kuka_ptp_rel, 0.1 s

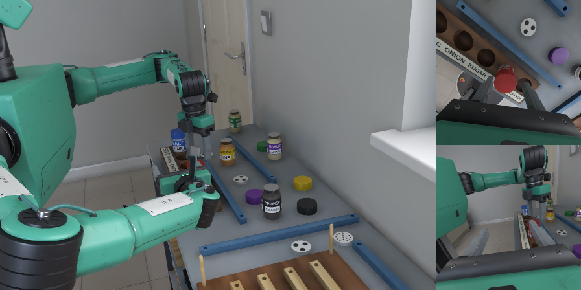R joints 89 53 -110 113 8 49 -115, 445 -60 201, -32 95 -1, 95 32 -1, 85. L joints 88 44 -86 119 90 -93 -62, 490 164 139, 1 0 -100, 69 -73 0, 61. Torso joints 538. Base. Camera 585 -1003 639, -3 92 -38, 100 0 -9

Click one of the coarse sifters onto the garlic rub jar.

R: PTP_REL {A1 0.27, A2 0.09, A3 0.05, A4 0.15, A5 0.06, A6 -0.03, A7 0.24}
L: PTP_REL {A1 0.42, A2 0.26, A3 -0.32, A4 -3.14, A5 0.02, A6 0.34, A7 4.87}
SET_torso({t1 -2.5})
